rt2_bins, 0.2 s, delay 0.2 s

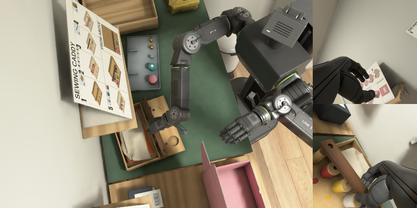R 637 1 90, 4 -26 -97, 100 -7 6, 20, tips 12 21 104, 20 54 106, 5 54 105, -8 36 47, -18 35 43. L 492 242 490, 84 4 -54, -54 -3 -84, 26, tips 13 -20 104, 18 -59 105, 4 -59 105, -11 -60 102, -23 -61 92. Base. Camera 776 379 1458, -14 -33 -93, -87 49 -4

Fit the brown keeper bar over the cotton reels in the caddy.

0 129 128 127 128 128 128 239 128 128 128 128 128 128 128 128 128 128 128 128 128 128 128 128 128 128 128 128 128 173 128 128 128 128 128 128 128 128 128 128 128 128 128 128 128 128 128 128
